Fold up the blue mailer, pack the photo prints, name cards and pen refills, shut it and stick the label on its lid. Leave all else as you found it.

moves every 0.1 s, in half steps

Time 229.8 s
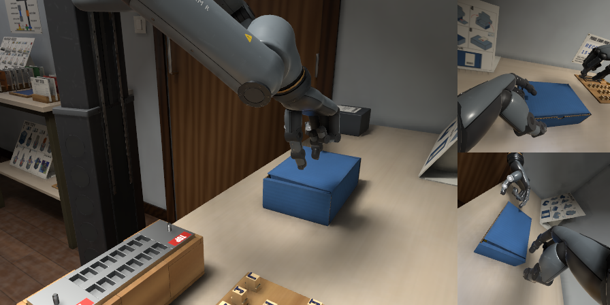C520 R536560399512599492574496567021t517520624i526572625m506544575r487540566e444466361 L544569459462565434411494545040t516491624i527413625m506456574r487460567e509503577

L526450541
R503500501 L522468531
L511484515
hold
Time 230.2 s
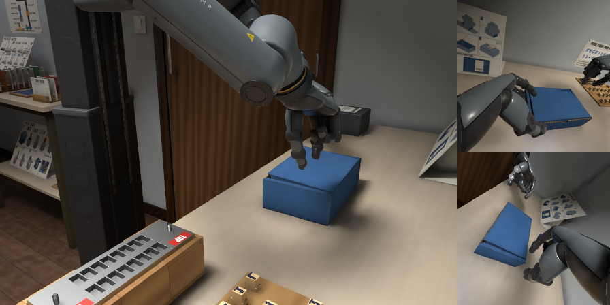C520 R536560399512599492574496567021t517520624i526572625m506544575r487540566e445466361 L548563464462565434411493545039t516491624i527416625m506456574r487460567e513495582

hold
hold
hold
hold
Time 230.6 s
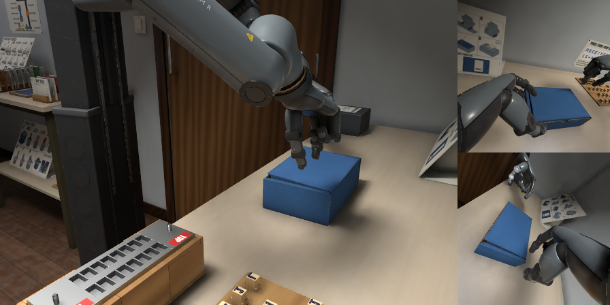C520 R536560399512599493574496567021t517520624i526572625m506544575r487540566e445466361 L548563464462565434411493545039t516491624i527416625m506456574r487460567e513494582

hold
L497498499
hold
hold
hold
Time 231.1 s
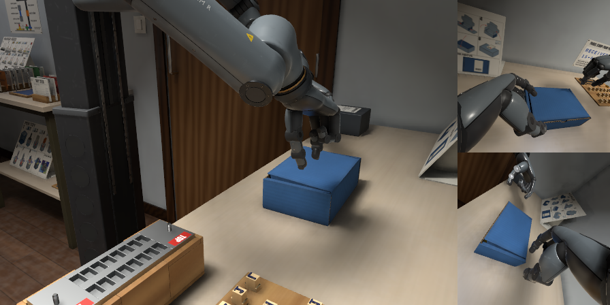C520 R536560399512599493574496567021t517520624i526572625m506544575r487540566e445466361 L548563464462565434411493546039t516491624i527416625m506456574r487460567e513494583

Lt501501500i500499500m500500501
Lt501505501i501494501m500500510r500501504
Lt500512500i501487500m500489531r500499523
Lt500517499i502482499m500459545r499475548
Lt500516498i501488499m500447537r496448549
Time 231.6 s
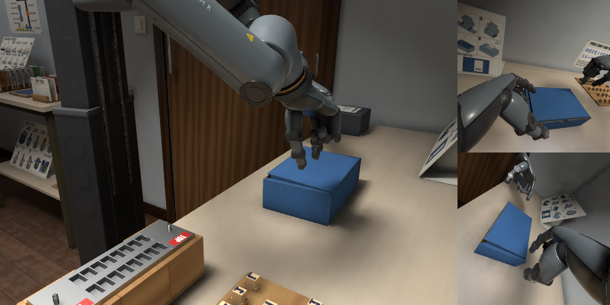C520 R536560399512599493574496567021t517520624i526572625m506544575r487540566e445466361 L548563464462565435411493546064t517503624i528402625m506444608r487458594e513494583

Li501492498m500453517r495437527
Lm500473502r497462506
Lm500487499r498482498
Lr499492498
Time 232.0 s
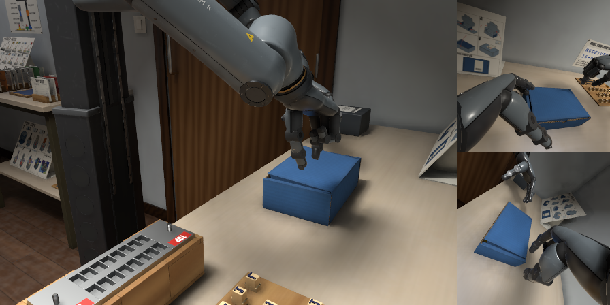C520 R536560399512599493574496567021t517520624i526572625m506544575r487540566e445466361 L548563464462565435411493546096t517512622i529394623m506395625r483398622e513494583

hold
L501500502t500495502i500501501m500501500r500500499
L505498532502498492500t500487502i499506502m500507500r501507500
L511492572504496479500t500489501i499511501m500512500r501513500
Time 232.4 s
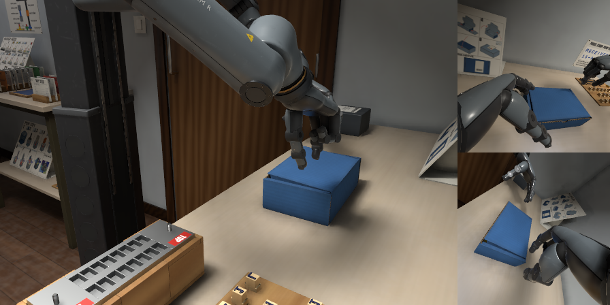C520 R536561399512599493574496567021t517520624i526572625m506544575r487540566e445466361 L548563466463566435411495545096t517508623i529396624m506395625r482397621e511494584

L514488596505496472500t500489501i499514501m500512500r501513500
L515488602505496469500t500494500i499510499m500512500r501512500
L516490599505496469500i499510499m500512500r501513500
L517490598505494469500i499511500m500512500r501512500
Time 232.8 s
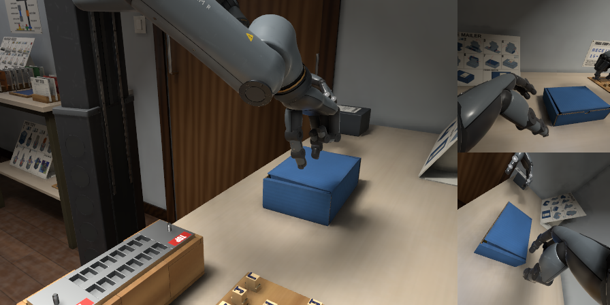C520 R536560399512599493574496567021t517520624i526572625m506544575r487540566e445466361 L553561488482575437410513542068t517496625i527412624m506412625r484414621e494493596

L518490596506494471500t500497498i499513500m500512500r501512500
L517490598505494469500t500491499i499512500m500512500r501512500
L518490600505496469500t500489500i499511500m500512500r500505500e407514507
L518492600505494469500t500488500i500505500m500505500r500505500e411518498
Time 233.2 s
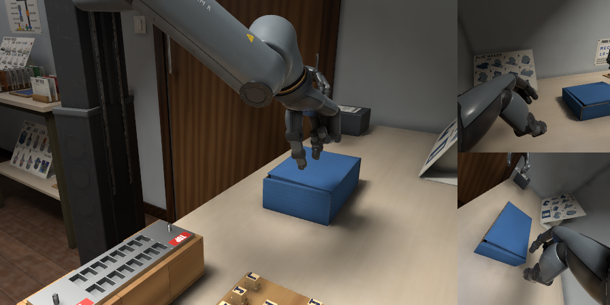C520 R536560399512599493574496567021t517520624i526572625m506544575r487540566e445466361 L558559510502580440413531539045t517489623i526427625m506427625r485428621e474494600

L519494602505494469500t500488500i500504500m500504500r500503500e419518491
L519492602505494469500t500497500i500501500m500501500e428520486
L518490600505494469500t501491499i499508499m500505499
L518492600505494469500t500498500i500501500m500501500
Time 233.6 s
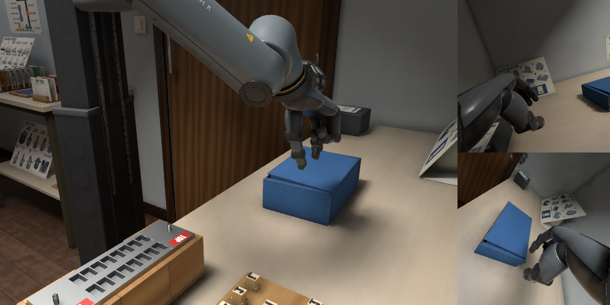C520 R536560399512599493574496567021t517520624i526572625m506544575r487540566e445466361 L563557532523580444421548537031t517479623i525432625m506431625r485430621e459498598

L521492601507494468500t500497500i500501500m500501500
L520492604507494468500t499499500i500496500m500498500
L521492601505494469500i500498500m500499500
L521492601505492469500t500499500
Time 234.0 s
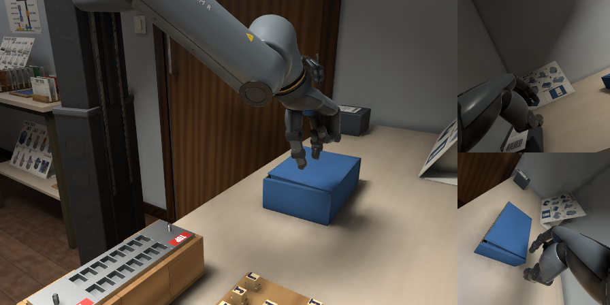C520 R536560399512599493574496567021t517520624i526572625m506544575r487540566e445466361 L567555554543575449432564536028t517476623i525431624m506431625r485431621e453502593

L523494600505492469500
L524496597506494471500
L536516571507494475500
R500500500 L549542534504496484500
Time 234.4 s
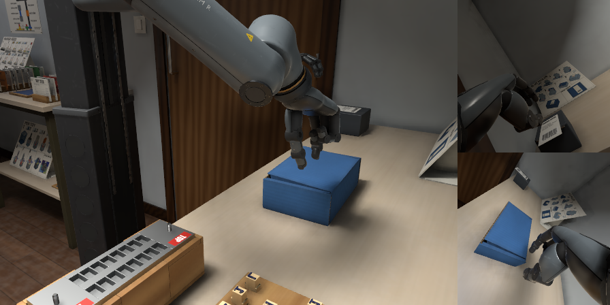C520 R536560399512599493574496567021t517520624i526572625m506544575r487540566e445466361 L574556574560566455445575537028t517476623i526431624m506431625r485431621e457507590

L543540507502498492500
L521518500
hold
hold
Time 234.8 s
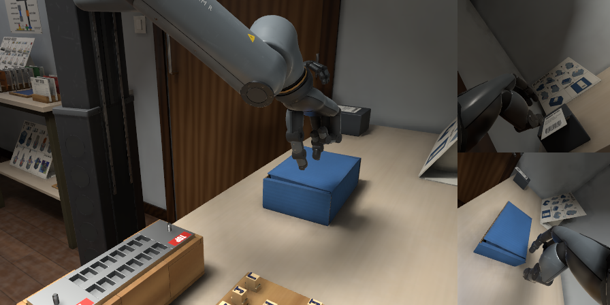C520 R536561399512599493574496567021t517520624i526572625m506544575r487540566e445466361 L579561574563564456448577537028t517476623i526431624m506431625r485431621e464511587

L497498499
hold
L501512502498500497500
L495546507494498490500
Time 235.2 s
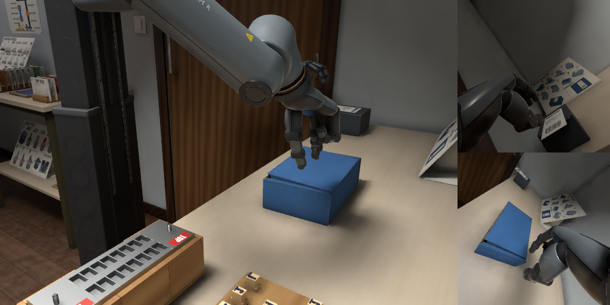C520 R536560399512599492574496567021t517520624i526572625m506544575r487540566e445466361 L579561574563564456448577537028t517476623i526431624m506431625r485431621e464512586

L494574510489498485500
L501578506489500485500
L515560498493500488500
L525534488
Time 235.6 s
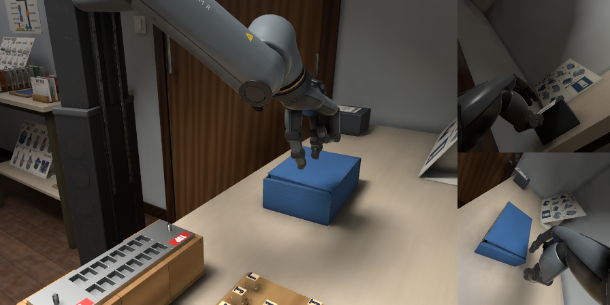C520 R536560399512599492574496567021t517520624i526572625m506544575r487540566e445466361 L579576575569553451457585530028t517476623i526431624m506431625r485431621e479518576

L530512480
L531504478
L526502481
L517500490
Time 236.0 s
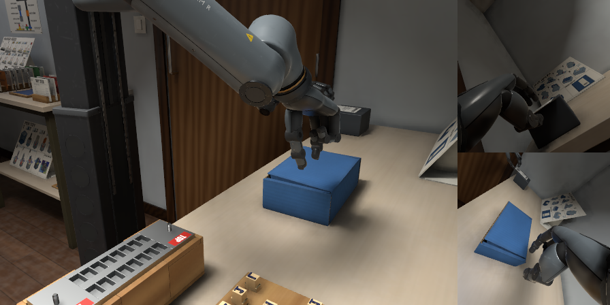C520 R536560399512599492574496567021t517520624i526572625m506544575r487540566e445466361 L586578570570553451457585530028t517476623i526431624m506431625r485431621e487519572

hold
hold
L498500501
Lt500497500i500503500m500504500r500504500
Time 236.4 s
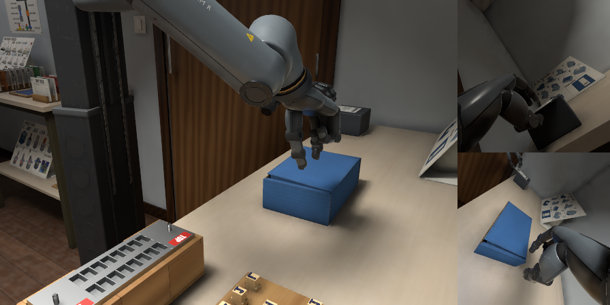C520 R536560399512599492574496567021t517520624i526572625m506544575r487540566e445466361 L587578570569553451457585530028t517476623i526431624m506431625r485431621e487518572

Lt500496500i500504500m500505500r500505500
Lt500496500i500504500m500505500r500505500
Lt500496500i500504500m500505500r500505500
Lt500497500i500504500m500505500r500505500
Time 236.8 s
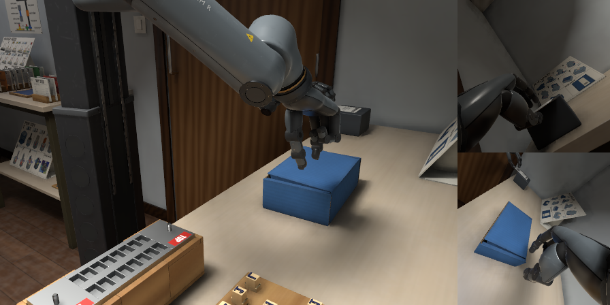C520 R536560399512599493574496567021t517520624i526572625m506544575r487540566e445466361 L587578570569553451457585530019t517472623i525435624m506436625r486436621e487518572

Lt500497500i500504500m500505500r500505500
Lt500496500i500504500m500505500r500505500
Li500504500m500505500r500505500
Lt500496500i500505500m500505500r500505500
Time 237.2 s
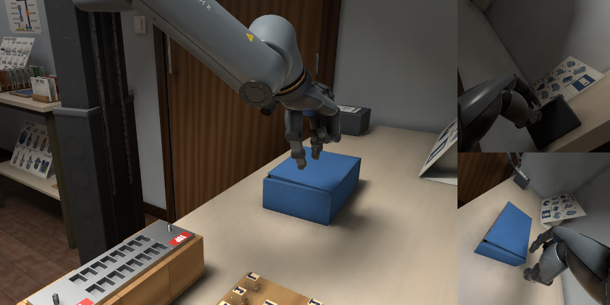C520 R536560399512599493574496567021t517520624i526572625m506544575r487540566e445466361 L587578570569553451457585530008t517467623i525441625m506443625r487443621e487518572

Lt500496500i500505500m500505500r500505500
Lt500496500i500505500m500504500r500504500
Lt500496500i500505500m500501500
Lt500497499i500501499m500502499r500504500
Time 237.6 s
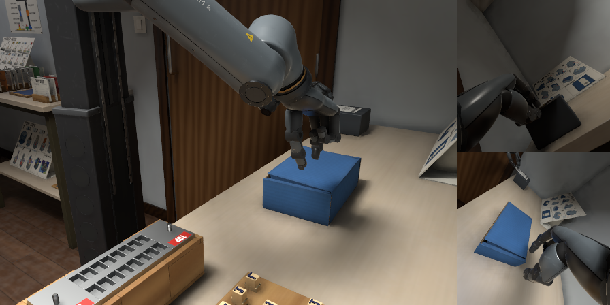C520 R536560399512599493574496567021t517520624i526572625m506544575r487540566e445466361 L587578570569553451457585530001t517464624i524447625m506447625r487448621e487518572

Lt501493497i500503498m500503498
Lt501488495i500505497m500505497
Lr500503499
hold
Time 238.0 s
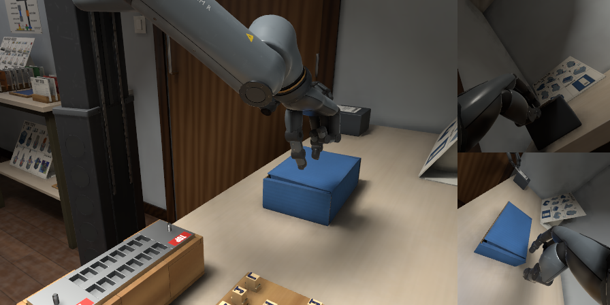C520 R536560399512599493574496567021t517520624i526572625m506544575r487540566e445466361 L587578570570553451457585531000t517463623i524448623m506447625r487450622e487518572

Lm500505498
hold
hold
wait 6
L500498500i500503499r500504498
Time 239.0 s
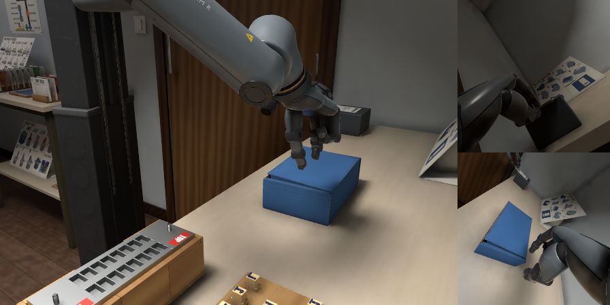C520 R536560399512599493574496567021t517520624i526572625m506544575r487540566e445466361 L587578570570553451457585531000t517463623i524448623m506448625r487450621e487519572

L500488500
L497472499
L496454500t502489497
L490442503t502490497r500501500
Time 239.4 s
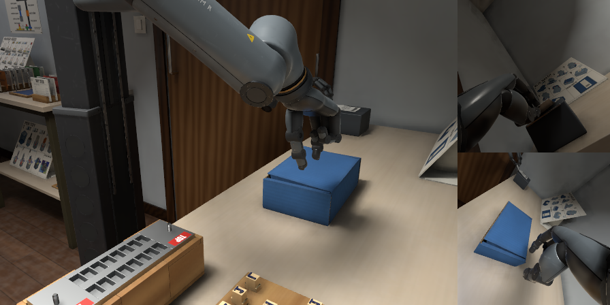C520 R536561399512599493574496567021t517520624i526572625m506544575r487540566e445466361 L587574570569553451457585531000t517461622i524448624m506449624r487453620e480518576

L483428507r500499500
L477422513t501492497i500505498r500499500e436484530
L469418518
L467426519497502499500
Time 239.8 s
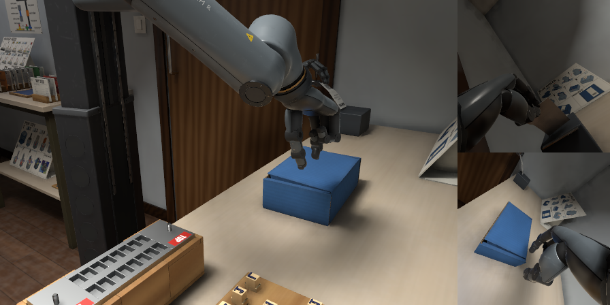C520 R536560399512599493574496567021t517520624i526572625m506544575r487540566e445466361 L582556573570553452456584531000t517460622i524447624m506449624r487453620e466514583

L481454511
L495486503
hold
hold
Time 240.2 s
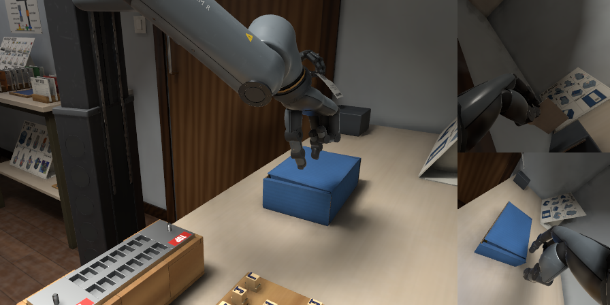C520 R536560399512599493574496567021t517520624i526572625m506544575r487540566e445466361 L579551575569553451457585530000t517460622i524447624m506449624r487453620e462512585

hold
hold
hold
L498500501
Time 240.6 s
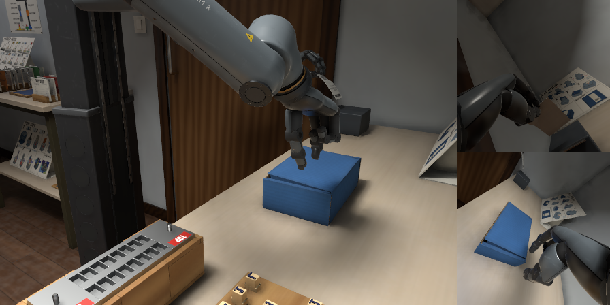C520 R536560399512599493574496567021t517520624i526572625m506544575r487540566e445466361 L579551575570553451457585530000t517460622i524447624m506449624r487453620e462512585

hold
hold
hold
Le500490512
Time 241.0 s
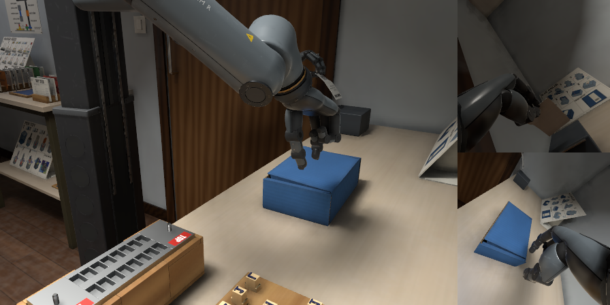C520 R536560399512599493574496567021t517520624i526572625m506544575r487540566e445466361 L579551575570553451457585530000t517460622i524447624m506449624r487453620e462512585

Le501474530
Le504464539
L500500500e507460540
Le510458538
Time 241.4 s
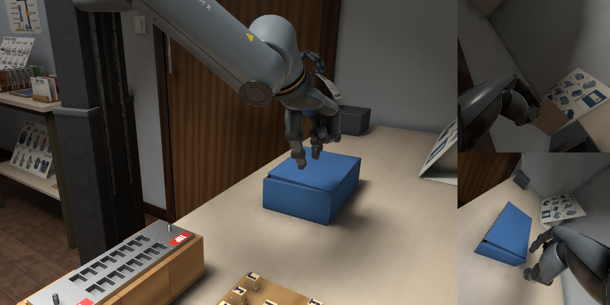C520 R536560399512599492574496567021t517520624i526572625m506544575r487540566e445466361 L579551575570552451457585530000t517460622i524447624m506449624r487453620e463505592

Le514456536
Le519454533
L499502498m500505497e523452533
Le526452529
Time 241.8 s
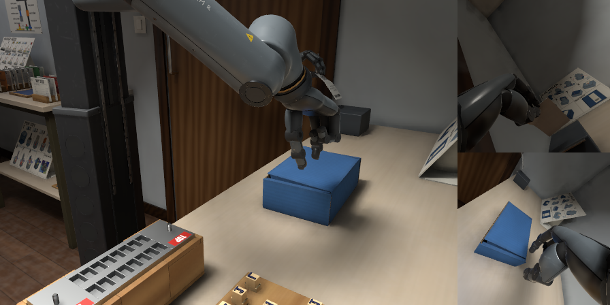C520 R536560399512599493574496567021t517520624i526572625m506544575r487540566e445466361 L579551575570552451457585530000t517460622i524447624m506449624r487453620e467496600

L500502500501498502500e529452527
Le535448524
Le539452519
L501500502e543454514
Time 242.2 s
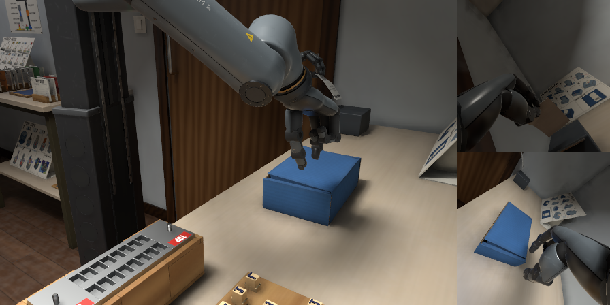C520 R536560399512599492574496567021t517520624i526572625m506544575r487540566e445466361 L579551575570553451457585530000t517460622i524447624m506449624r487453620e474485605

Le547454510
Le545456506
L497500488e534466503
L489502449
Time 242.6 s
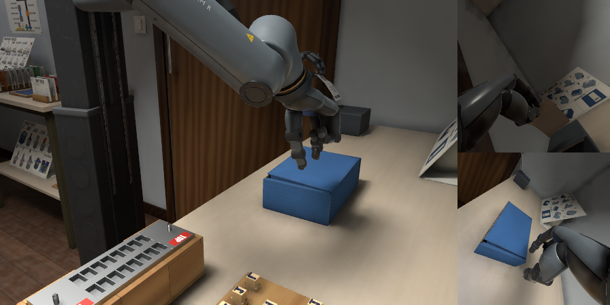C520 R536560399512599492574496567021t517520624i526572625m506544575r487540566e445466361 L579551573570553451457585530000t517460622i524447624m506449624r487453620e483477606

R499500498 L482502409
L478502390
R499502498 L477500388
L478502393500498500500
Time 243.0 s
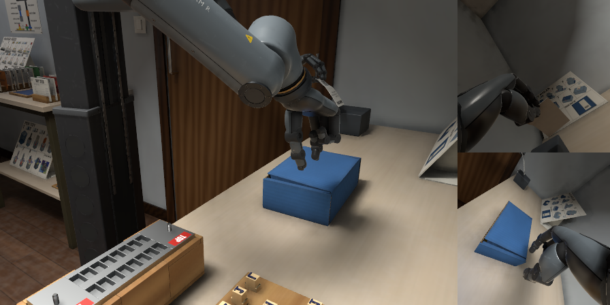C520 R536561399512599493574496567021t517520624i526572625m506544575r487540566e445467361 L575551552570552451457585530000t517460622i524447624m506449624r487453620e481478606

R500502500 L480504394e491530492
L480502394
L479502392
R500500500500502500500 L477502391
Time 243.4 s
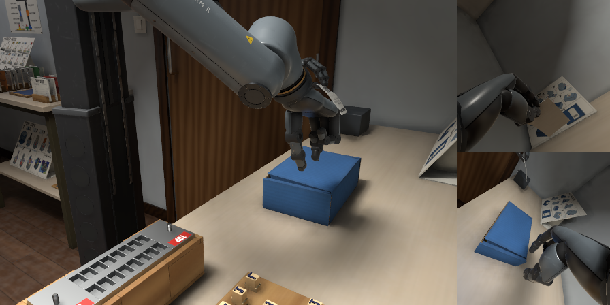C520 R536561399512599492574496567021t517520624i526572625m506544575r487540566e444467361 L570552526571552452457585529000t517460622i524447624m506449624r487453620e478487603

L478502393501500502500
R499502498 L479502392
L480502394e492558463
R500502500 L479502395e496558456
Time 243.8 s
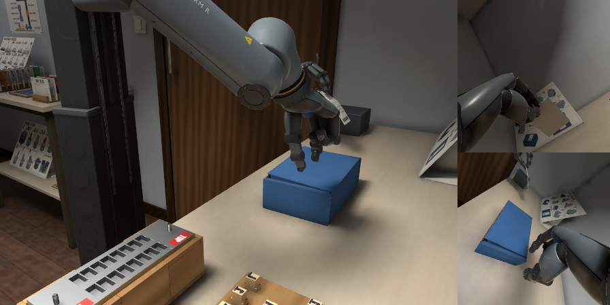C520 R536561399512599492575496566021t517520624i526572625m506544575r487540566e444467361 L566552506571553453456585529000t517460622i524447624m506449624r487453620e475500596

L479502392e492560449
L479502392e492560442
R499502498 L478502393500500500500e495558438
L479502395e497554435
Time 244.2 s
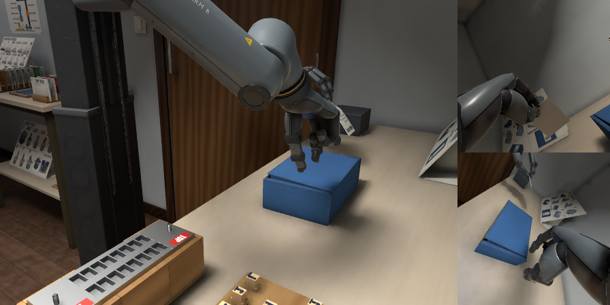C520 R536562399512599492575496566021t517520624i526572625m506544575r487540566e445467361 L561552480571552453456585529000t517460622i524447624m506449624r487453620e473513584

L479504395e500550431
L479502395e502544427
L474504395e503538425
R500502500 L468506396e500534424
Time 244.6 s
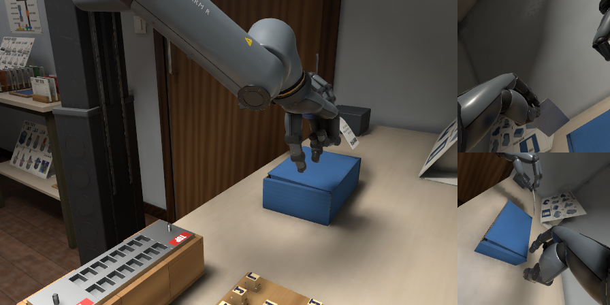C520 R536562399512599492575496566021t517520624i526572625m506544575r487540566e444467361 L556553456571552453457585529000t517460622i524447624m506449624r487453620e473523568

L459508401e497528426
L450512404e493522428
R500500500 L444514407501498502500e491518429
L441514409e499514429
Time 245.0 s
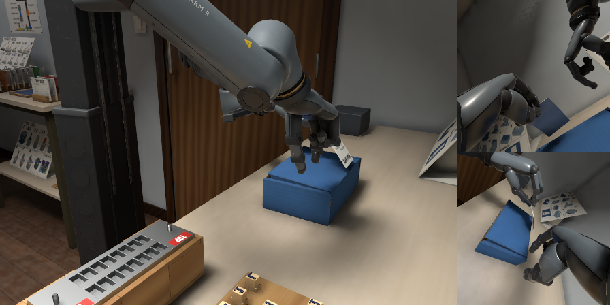C520 R536562399512599492575496566021t517520624i526572625m506544575r487540566e445467361 L545555436571553454456585529000t517460622i524447624m506449624r487453620e472528552

L448512422500500500500t502493498e506510441
R500500500 L471506457
hold
L499500503
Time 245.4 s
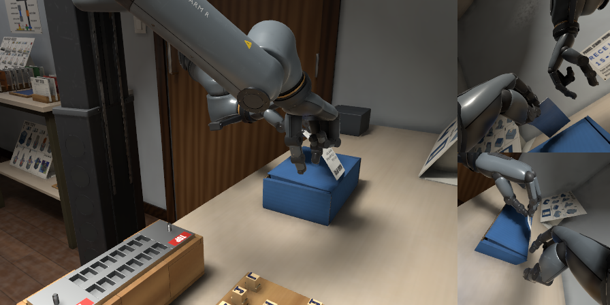C520 R536562398512599492575496566021t517520624i526572625m506544575r487540566e444468361 L539556427571552453456585529000t518461622i524447624m506449624r487453620e472530544

hold
hold
hold
L502500499
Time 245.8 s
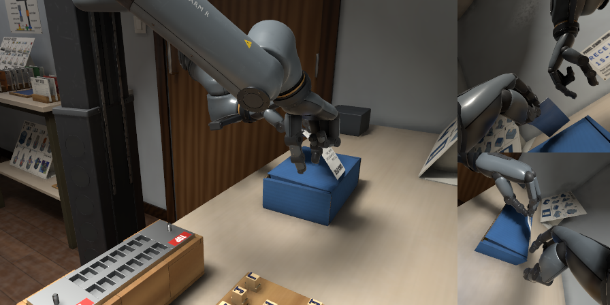C520 R536562398512599492575496566021t517520624i526572625m506544575r487540566e444468361 L539556428571553453456585529000t518461622i524447624m506449624r487453620e472530544

hold
hold
L499500510
L497502518
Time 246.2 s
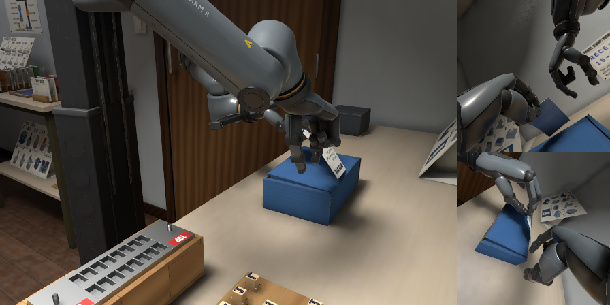C520 R536562398512599492575496566021t517520624i526572625m506544575r487540566e444468361 L539556429571553453456585529000t518461622i524447624m506449624r487453620e472530544

L497508515
L499514510
L493520508
R506502506 L485520511
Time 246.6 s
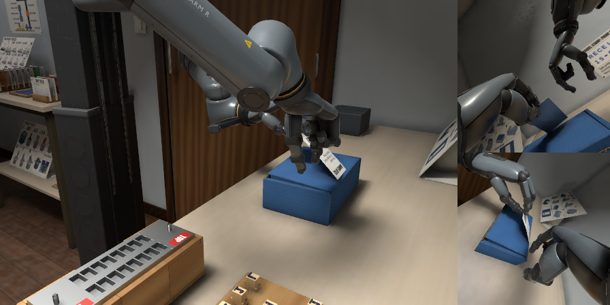C520 R536562399512599492575496566021t517520624i526572625m506544575r487540566e444468361 L538560431571553453456585529000t518461622i524447624m506449624r487453620e472529546

R527508535 L482522513
R552516570 L482526513
R564520588 L486528512
R565520585e597502536 L491528512
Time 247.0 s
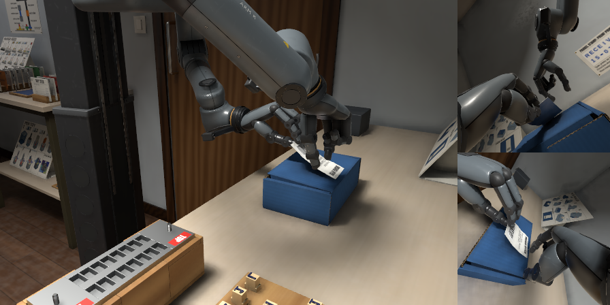C520 R547566413512599493575496566021t517520624i526572625m506544575r487540566e459469365 L535565434571553453456585529000t518461622i524447624m506449624r487453620e471529548

R551530568e578516538 L489528509t500492498
R533542546e552530535 L487524505
R513550523e524542525 L492514502
R501548506e503548517
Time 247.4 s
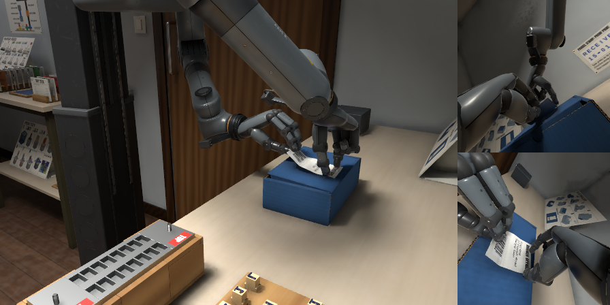C520 R553574422511599493575496566021t517520624i526572625m506544575r487540566e471474372 L533569435571552453456585529000t517461623i524447624m506449624r487453620e471529548

R498532501e496534509
Rt500502500e496522505
hold
hold
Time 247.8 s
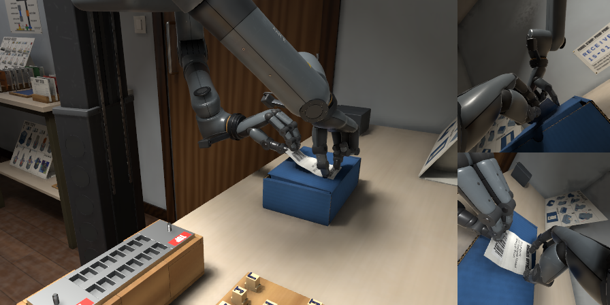C520 R553575422512599492575497566022t516519623i526571625m506544575r487540566e471476373 L532569435571552453456585529000t517461623i524447624m506449624r487453620e471529547

hold
Rt501503500i500501500
L506504499
Rt501503500 L507504496t501491497m500505498
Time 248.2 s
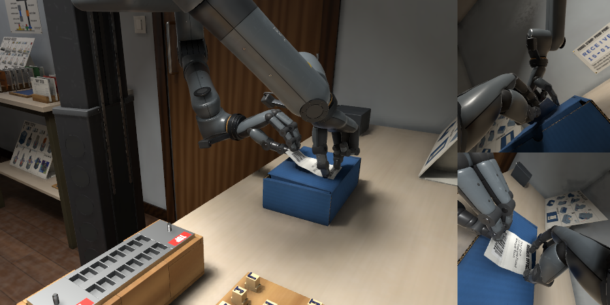C520 R553575422511599492575497566022t516519623i526572625m506544575r487540566e471476373 L533569435571552453456585529000t517461623i524447624m506449624r487453620e471529547

Rt501502500
Rt501505500i500496500m500500499
Rt501509499i499492499m500500497r500500497
R496522498t501512498i499490498
